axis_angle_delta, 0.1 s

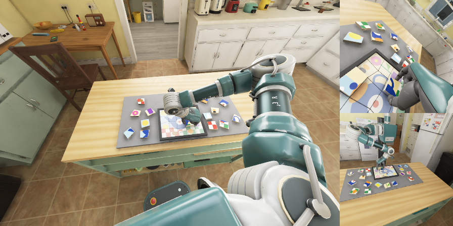R 395 -239 41, 0 -1 -100, -12 -99 1, 26, tips 15 19 124, 15 75 125, 6 45 63, -10 43 56, -22 42 51. Base. Camera 122 -28 576, 55 -19 -81, -33 -94 0

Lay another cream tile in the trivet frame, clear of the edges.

position: 0.0 -0.1 -0.2; rotation: 0.33 0.66 -0.67 0.7; gripper: 1.1; thumb: 0.1 0.7 -0.1; index: 0.1 -0.7 -0.1; middle: 0.0 0.0 0.1; ring: 0.0 -0.1 0.0; little: 0.0 0.0 0.0
base: 0.0 0.0 0.0
